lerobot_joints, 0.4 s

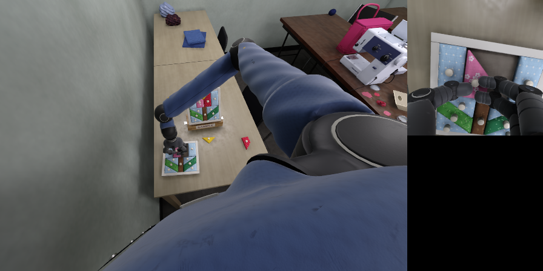R joints 75 29 -116 107 -62 -22 -85, 579 -102 25, -1 0 -100, -35 -94 0, 5, tips 0 -16 158, 15 15 160, -15 10 159. Torso joints 902. Base. Head -30 58. Camera 118 -40 928, 46 -26 -85, -50 -87 0
{"j1.pos": 74.6, "j2.pos": 29.2, "j3.pos": -115.7, "j4.pos": 106.9, "j5.pos": -61.5, "j6.pos": -22.0, "j7.pos": -84.5, "grip.pos": 4, "thumb_x.pos": 0.0, "thumb_y.pos": -15.6, "thumb_z.pos": 158.1, "index_x.pos": 15.2, "index_y.pos": 14.9, "index_z.pos": 160.2, "middle_x.pos": -15.2, "middle_y.pos": 9.8, "middle_z.pos": 159.1, "t1.pos": 901.9, "forward.pos": 0.0, "left.pos": 0.0, "turn_left.pos": 0.0, "pan.pos": -30.0, "tilt.pos": 57.8}

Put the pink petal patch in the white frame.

{"j1.pos": 74.2, "j2.pos": 28.9, "j3.pos": -115.7, "j4.pos": 106.4, "j5.pos": -61.2, "j6.pos": -22.3, "j7.pos": -84.7, "grip.pos": 2, "thumb_x.pos": 0.0, "thumb_y.pos": -14.4, "thumb_z.pos": 157.4, "index_x.pos": 15.2, "index_y.pos": 12.0, "index_z.pos": 158.3, "middle_x.pos": -15.2, "middle_y.pos": 9.7, "middle_z.pos": 159.0, "t1.pos": 901.9, "forward.pos": 0.0, "left.pos": 0.0, "turn_left.pos": 0.0, "pan.pos": -30.0, "tilt.pos": 57.7}
